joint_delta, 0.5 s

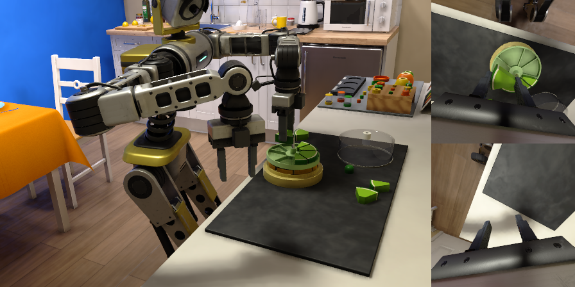R joints 90 97 -79 119 -85 100 -95, 304 -431 997, 0 0 -100, 89 46 0, 53. L joints 93 -10 -87 75 -88 94 -107, 380 -136 977, 0 1 -100, 22 98 1, 48. Torso joints 398. Base. Camera 480 -1226 1411, -25 89 -39, 97 25 -5

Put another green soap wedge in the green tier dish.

R500500500500500499499500 L461491463492467459456490 B500500500
